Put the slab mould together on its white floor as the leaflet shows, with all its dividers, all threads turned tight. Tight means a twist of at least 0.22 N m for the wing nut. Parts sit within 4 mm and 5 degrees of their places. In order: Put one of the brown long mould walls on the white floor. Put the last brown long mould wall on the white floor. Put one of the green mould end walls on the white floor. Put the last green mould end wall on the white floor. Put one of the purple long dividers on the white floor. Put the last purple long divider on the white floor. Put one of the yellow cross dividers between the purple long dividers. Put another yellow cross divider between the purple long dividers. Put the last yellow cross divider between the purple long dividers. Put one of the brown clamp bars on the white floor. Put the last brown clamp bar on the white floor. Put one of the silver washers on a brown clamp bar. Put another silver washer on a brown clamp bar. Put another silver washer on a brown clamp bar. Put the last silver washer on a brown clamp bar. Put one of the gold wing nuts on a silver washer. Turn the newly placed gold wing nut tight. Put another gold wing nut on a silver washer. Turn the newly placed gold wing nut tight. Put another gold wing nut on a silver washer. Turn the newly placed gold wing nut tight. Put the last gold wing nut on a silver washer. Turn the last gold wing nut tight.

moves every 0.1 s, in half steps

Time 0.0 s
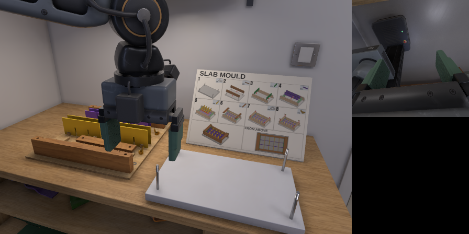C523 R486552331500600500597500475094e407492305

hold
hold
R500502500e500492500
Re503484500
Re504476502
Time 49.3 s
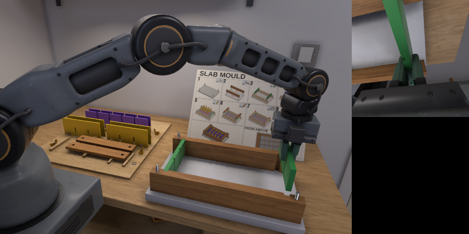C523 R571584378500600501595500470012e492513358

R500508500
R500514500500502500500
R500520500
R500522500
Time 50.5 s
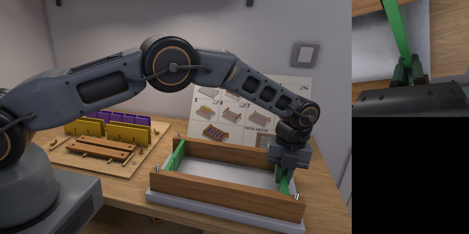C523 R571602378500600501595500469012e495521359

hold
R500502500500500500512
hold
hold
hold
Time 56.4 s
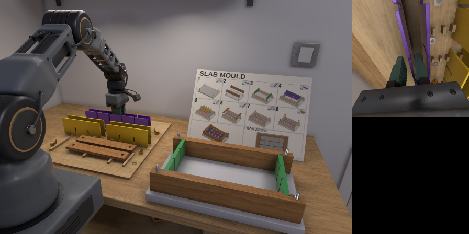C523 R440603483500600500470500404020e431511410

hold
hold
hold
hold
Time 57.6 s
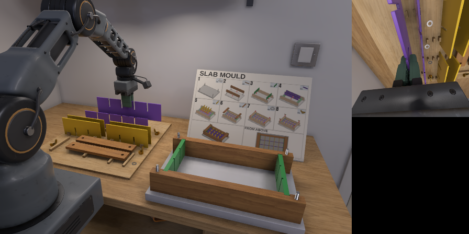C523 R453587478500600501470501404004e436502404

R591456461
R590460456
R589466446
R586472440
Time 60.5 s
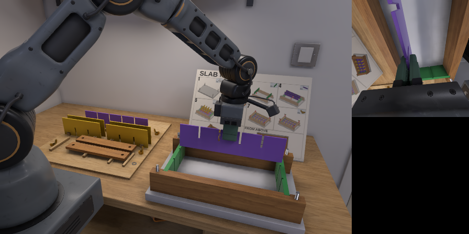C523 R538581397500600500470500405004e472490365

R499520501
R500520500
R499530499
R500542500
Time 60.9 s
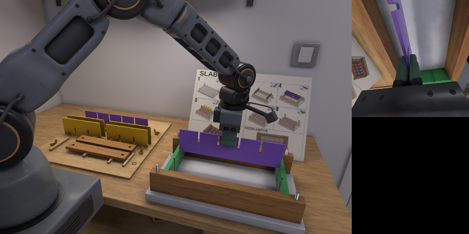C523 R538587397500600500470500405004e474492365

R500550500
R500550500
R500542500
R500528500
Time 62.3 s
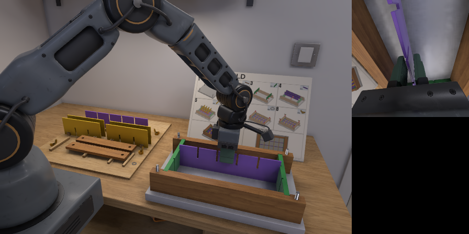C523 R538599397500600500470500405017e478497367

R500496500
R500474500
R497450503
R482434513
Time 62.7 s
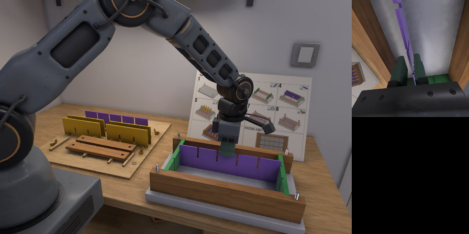C523 R537592397500600500470500405017e476495367

R465430529
R441444548
R422462563
R415474570
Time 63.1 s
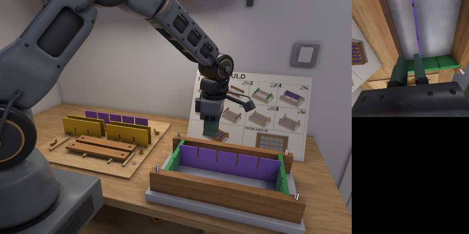C523 R524581408500600500470500405017e466487368

R415474570
R415474570
R413476568
R413478568
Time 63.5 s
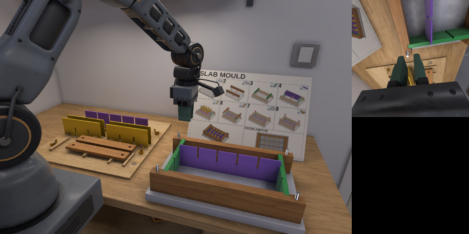C523 R505576422500600500470500405017e455482371

R415480570
R413484571
R413490571
R412498572
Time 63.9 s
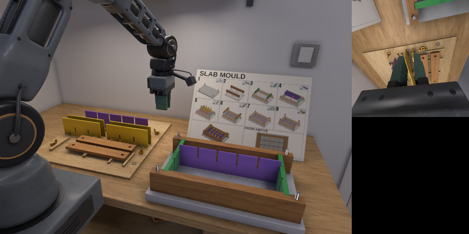C523 R489573435500600500470500405017e447481376

R412504572
R413510571
R413514568
R415520570
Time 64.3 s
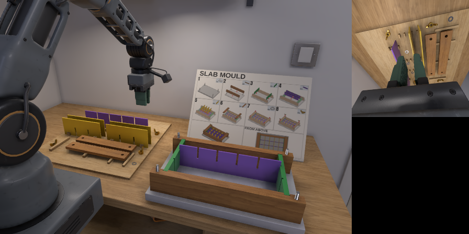C523 R468575451500600500470500405017e441483383

R415522570
R413524571501498501500
R415522570
R416522568
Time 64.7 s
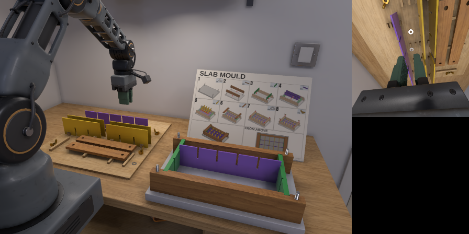C523 R450580466500600500471500404017e435489393

R420522564
R435524551
R456526535
R481516517
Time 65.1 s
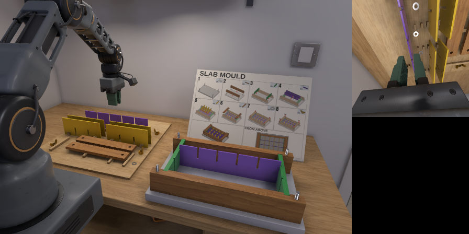C523 R439585475500600500471500404017e430497401

R494506505
R500500500
hold
hold
hold
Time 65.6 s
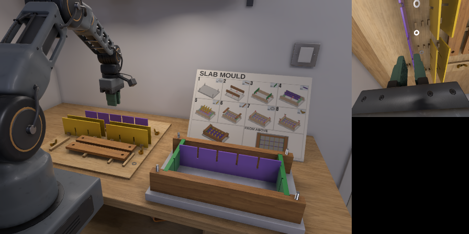C523 R438585476500600500471500404017e430497401

R503516500
R501534501
R500544500
R500544500
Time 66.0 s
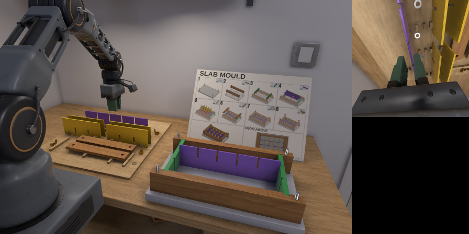C523 R438592476499600500471500404017e430500403

R500542500
R500542500
R500540500
R501536499
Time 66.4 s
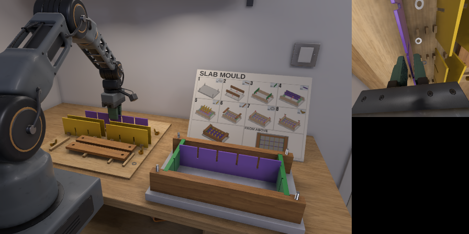C523 R438600476499600500471500404017e430504406

R500520500
R500506500
hold
R500500500500500500484
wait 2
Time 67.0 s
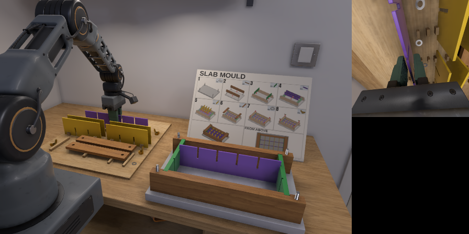C523 R438603476500600500471500404017e430505407

hold
hold
hold
R500496500
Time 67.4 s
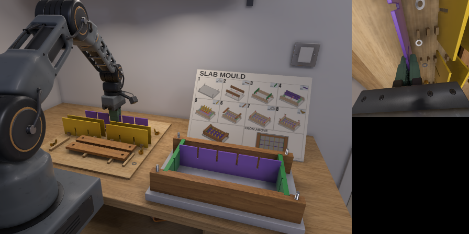C523 R438603476500600500471500404004e430505407

R501476499
R506452495
R525440474
R548440454
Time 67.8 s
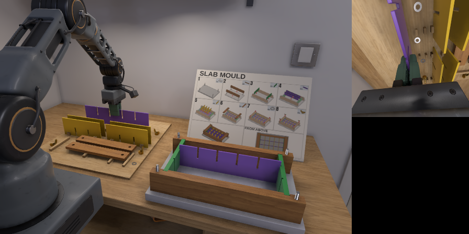C523 R440595474500600500471500404004e431500403

R562446438
R568454433
R571458430
R571458430
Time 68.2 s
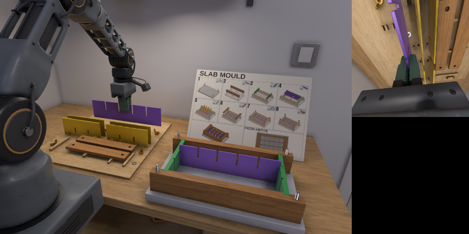C523 R454585461499600501471500404004e436489392

R571458430
R571458430
R573458428
R573460428
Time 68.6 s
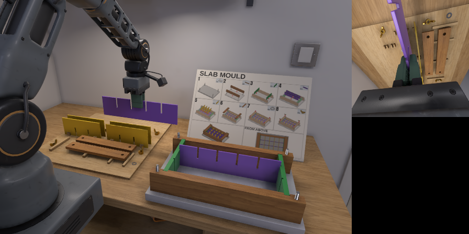C523 R467577448499600501471500404004e440481380

R573466428
R576472426
R577480424
R577488424499502499500
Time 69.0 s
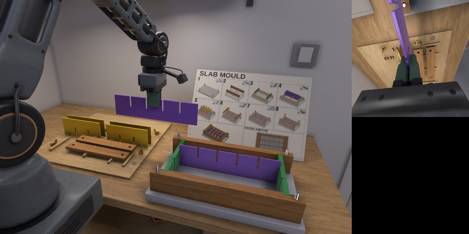C523 R484570430499600501471500404004e444477371

R577496424
R577504424
R576510426
R576516426
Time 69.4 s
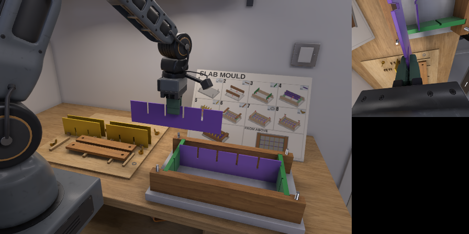C523 R500570414500600501470500405004e448477365

R576518426
R577520424
R577520427
R576520426
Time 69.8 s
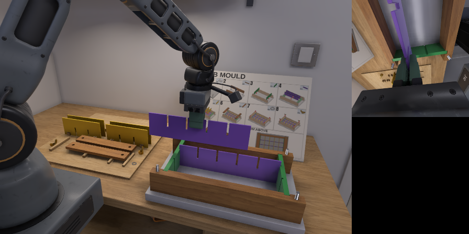C523 R516575399500600501470500405004e457479362

R574520427
R570522431
R556524446
R540524464
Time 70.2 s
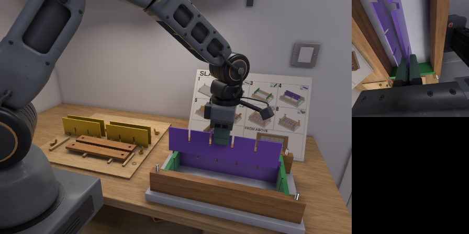C523 R531579385500600501470500405004e466483358

R519514483
hold
hold
hold
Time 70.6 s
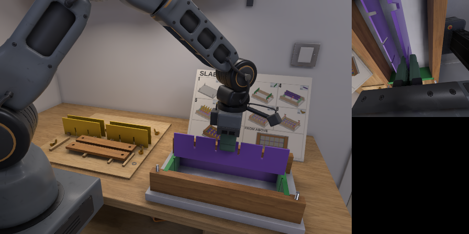C523 R533581382500600500470500405004e468484358

R499508501
R499516501
R499520501
R500520500
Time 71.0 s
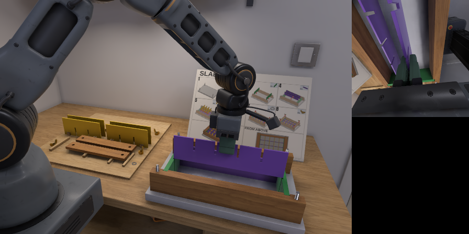C523 R533583383500600500470500405004e469485358

R500530500
R500542500
R500550500
R500550500
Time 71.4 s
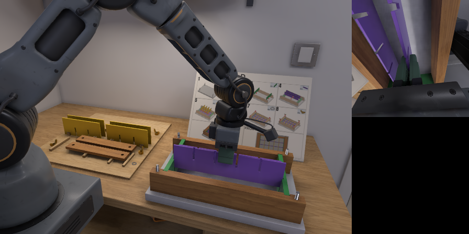C523 R533592383500600500470500405004e472489360

R499542499
R500528500
R500512500
hold
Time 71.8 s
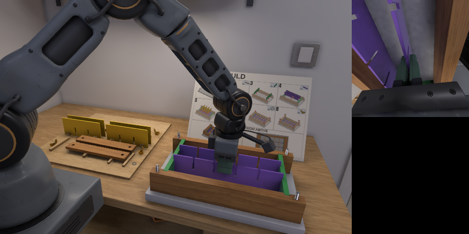C523 R533599383500600500470500405004e475492361

R500500500
hold
hold
R500500500500500500513
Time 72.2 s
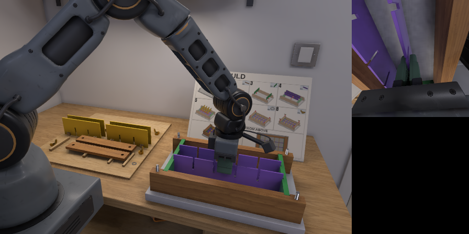C523 R533599383500600500470500405004e475492361

hold
hold
hold
R500498500
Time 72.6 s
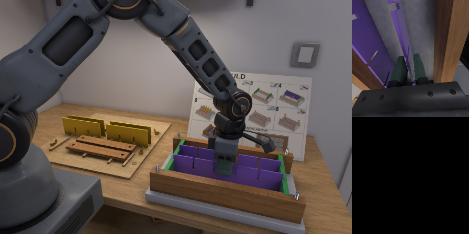C523 R533599383500600500470500405017e475492361

R500478500
R497454503
R487438512
R472436526
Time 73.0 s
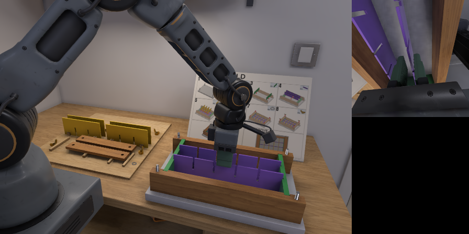C523 R532591384500600500470500405017e471488360

R451454547
R433478563
R424494571
R423496573
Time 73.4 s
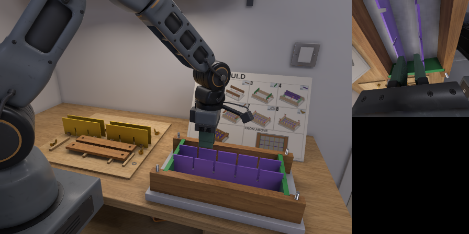C523 R519584395500600500470500405017e462482363

R423494573
R424492571
R423494573
R423494573
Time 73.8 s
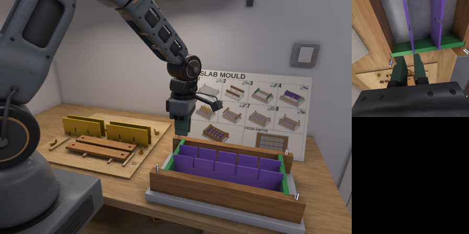C523 R503583411500600500470500405017e454480368

R423494573
R423494573
R424494571
R424494571
